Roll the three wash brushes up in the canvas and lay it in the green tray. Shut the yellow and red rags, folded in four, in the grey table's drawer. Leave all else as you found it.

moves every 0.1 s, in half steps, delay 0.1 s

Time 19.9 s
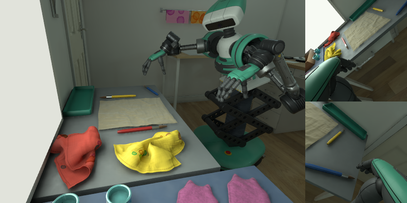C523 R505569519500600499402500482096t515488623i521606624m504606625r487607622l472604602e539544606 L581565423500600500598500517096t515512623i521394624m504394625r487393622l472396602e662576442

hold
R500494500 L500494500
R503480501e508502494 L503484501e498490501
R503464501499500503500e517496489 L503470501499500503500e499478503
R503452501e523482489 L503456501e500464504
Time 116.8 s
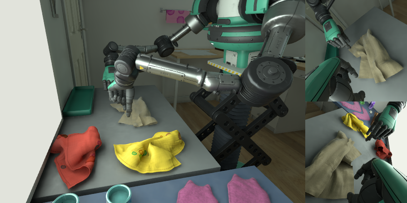C523 R461580447500600499527499404021t515522625i515572626m506544574r490541566l479539559e515530520 L478572398500600500532500405022t515479624i515428625m506457574r490460566l478461560e563531356

R494514492500464500500 L494502492500530500500
R496514491500466500500 L496502491500530500500
R496512491500466500500 L496502491500528500500
R496510493500472500500 L496502493500524500500
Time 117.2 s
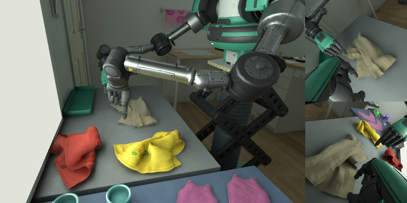C523 R460583445501600499551499414021t515522625i515572626m506544574r490541566l479539559e511526511 L477573396500600500511500401022t515479624i515428625m506457574r490460566l478461560e557528358

R498506496501480502500 L497502495499516498500
R499504498501488502500 L499500498499508498500
L500498500500504500500
hold
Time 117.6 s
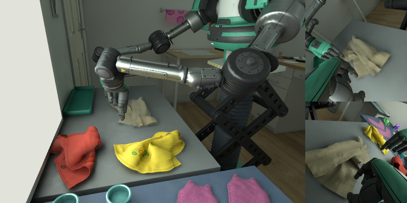C523 R459584445500600500562500421021t515522625i515572626m506544574r490541566l479539559e509523506 L476573395500600500500500400022t515479624i515428625m506457574r490460566l478461560e554527360

hold
R500502500
R502504499
R503506496 L500500500
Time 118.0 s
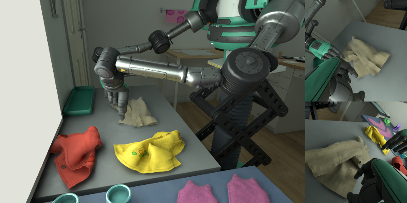C523 R459585445500600500562500421021t515522625i515572626m506544574r490541566l479539559e510524506 L476573395500600500500500400022t515479624i515428625m506457574r490460566l478461560e554527360

R505508496
R505508496
R505508497
R505506497
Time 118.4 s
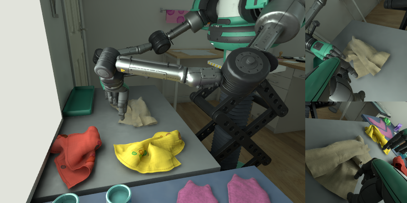C523 R460587444500600500562500421021t515522625i515572626m506544574r490541566l479539559e510524505 L476573395500600500500500400022t515479624i515428625m506457574r490460566l478461560e554527360

R504504498
hold
R500500500
hold
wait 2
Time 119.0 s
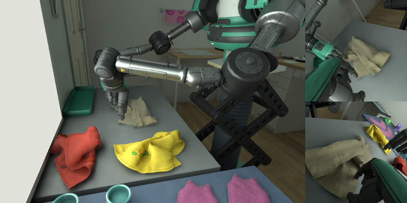C523 R461587443500600500562500421021t515522625i515572626m506544574r490541566l479539559e510525505 L476573395500600500500500400022t515479624i515428625m506457574r490460566l478461560e554527360

R500500500
R500502500
hold
R500502500
R502502499
R502502499
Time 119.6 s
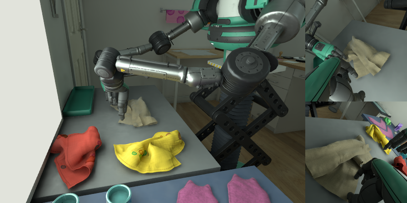C523 R461588443500600500562500421021t515522625i515572626m506544574r490541566l479539559e510525505 L476573395500600500500500400022t515479624i515428625m506457574r490460566l478461560e554527360

hold
hold
Rt500506500i500495500
hold
Ri500495500
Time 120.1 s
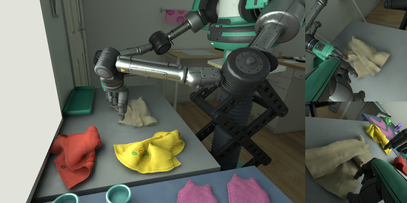C523 R461588443500600500562500421017t515525625i515569626m506544574r490541566l479539559e510525505 L476573395500600500500500400022t515479624i515428625m506457574r490460566l478461560e554527360

Rt500505500i500494500
Rt500505500i500494500
Rt500505500i500494500
Rt500505500i500493500
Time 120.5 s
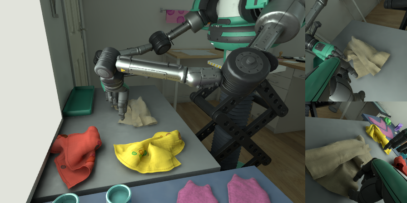C523 R461588443500600500562500421008t515531625i516563626m506544574r490541566l479539559e510525505 L476573395500600500500500400022t515479624i515428625m506457574r490460566l478461560e554527360

Rt500505500i501493500
Rt500505500i501493500
Rt500506499i501492499
Rt500506500i501492499
